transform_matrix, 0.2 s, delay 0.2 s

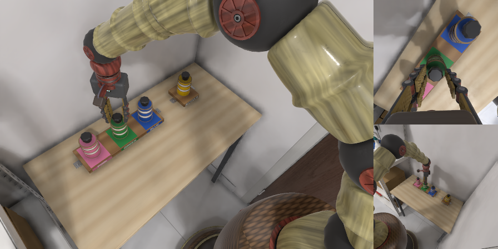R 603 320 128, -1 0 -100, -46 -89 0, 42. Base. Camera 113 351 793, 48 -30 -82, -37 -92 12
matrix: 0.886 -0.465 -0.008 0.603 -0.465 -0.886 -0.001 0.320 -0.007 0.005 -1.000 0.128; gripper: 0.042
base: 0.000 0.000 0.000

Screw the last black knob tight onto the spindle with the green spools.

matrix: 0.897 0.442 -0.008 0.603 0.442 -0.897 -0.001 0.320 -0.007 -0.002 -1.000 0.128
